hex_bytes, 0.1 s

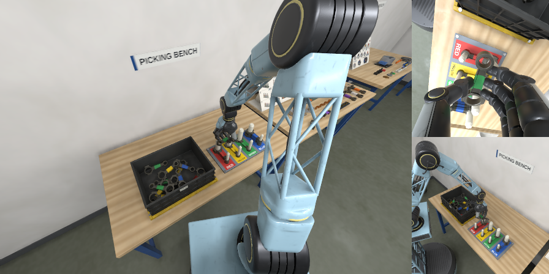R 120 696 631, 2 100 10, -75 -5 66, 17, tips 0 -25 175, 30 20 177, 0 15 178, -30 11 178. Base. Camera 1670, 0 74 68, 100 0 0

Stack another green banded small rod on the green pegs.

76D7A18167E180264BFBB800800800800800800800800800800800800800800800
